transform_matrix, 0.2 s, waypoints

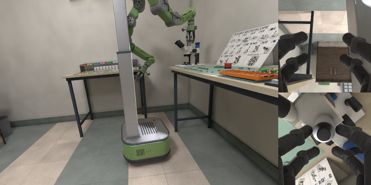R 546 101 1057, -1 1 -100, 73 69 0, 32, tips 18 -24 147, 18 24 147, -18 18 146, -18 -16 146. L -11 205 732, -67 8 -74, -11 -99 0, 50, tips 18 33 147, 18 -33 147, -18 -33 147, -18 33 147. Base. Camera -150 -1167 943, 11 96 -26, 99 -14 -8
right matrix: -0.686 0.727 -0.006 0.546 0.727 0.686 0.010 0.101 0.011 0.003 -1.000 1.057; gripper: 0.032; thumb: 0.018 -0.024 0.147; index: 0.018 0.024 0.147; middle: -0.018 0.018 0.146; ring: -0.018 -0.016 0.146
left matrix: 0.735 -0.108 -0.669 -0.011 -0.078 -0.994 0.075 0.205 -0.673 -0.003 -0.739 0.732; gripper: 0.050; thumb: 0.018 0.033 0.147; index: 0.018 -0.033 0.147; middle: -0.018 -0.033 0.147; ring: -0.018 0.033 0.147
base: 0.000 0.000 0.000

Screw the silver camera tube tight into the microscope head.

right matrix: -0.945 0.328 -0.002 0.550 0.328 0.945 0.005 0.108 0.004 0.004 -1.000 1.057; gripper: 0.036; thumb: 0.018 -0.026 0.146; index: 0.018 0.026 0.146; middle: -0.018 0.024 0.146; ring: -0.018 -0.024 0.146
left matrix: 0.736 -0.108 -0.668 -0.012 -0.078 -0.994 0.075 0.205 -0.672 -0.003 -0.740 0.732
